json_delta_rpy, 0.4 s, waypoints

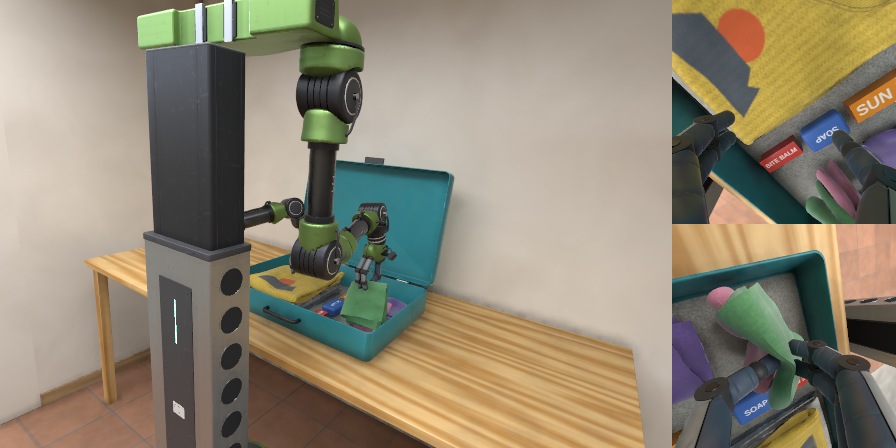R 369 -200 169, -42 0 -91, -89 20 41, 5, tips 0 -10 142, 12 12 145, -12 12 145. L 399 57 157, 0 0 -100, 73 -68 0, 99, tips 0 59 146, 12 -57 146, -12 -57 146. Base. Camera -656 -746 636, 81 54 -23, 56 -83 6

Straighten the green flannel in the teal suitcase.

{"right": {"position": {"x": -40.8, "y": -3.4, "z": 30.0}, "rotation": {"roll": -0.3, "pitch": 0.1, "yaw": -0.6}, "grip": 0.00, "thumb": {"thumb_x": 0.0, "thumb_y": 22.9, "thumb_z": -12.9}, "index": {"index_x": 0.0, "index_y": -19.5, "index_z": -9.0}, "middle": {"middle_x": 0.0, "middle_y": -19.5, "middle_z": -9.0}}, "left": {"position": {"x": -0.2, "y": 0.0, "z": 0.1}, "thumb": {"thumb_x": 0.0, "thumb_y": 0.3, "thumb_z": -0.1}, "index": {"index_x": 0.0, "index_y": -0.4, "index_z": -0.1}, "middle": {"middle_x": 0.0, "middle_y": -0.4, "middle_z": -0.1}}, "base": {"forward": 0.1, "left": 0.0, "turn_left": 0.0}}
